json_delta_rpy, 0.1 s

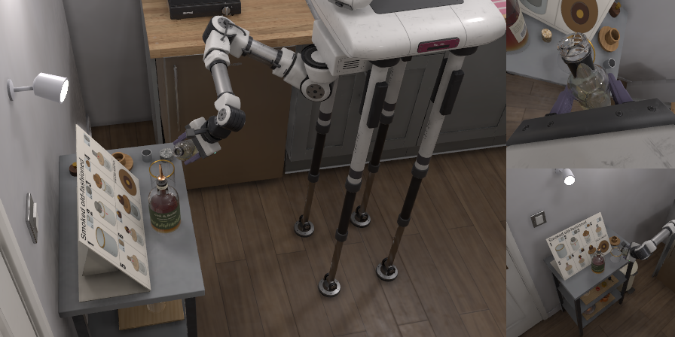R 728 159 129, 59 -30 -75, 32 -76 56, 59. Base. Camera 941 1514 1488, -21 -66 -72, -96 27 4

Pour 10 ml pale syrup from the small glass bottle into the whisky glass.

{"arm": {"position": {"x": 10.2, "y": -12.7, "z": -4.4}, "rotation": {"roll": -1.7, "pitch": 1.2, "yaw": 0.4}, "grip": 0.44}}
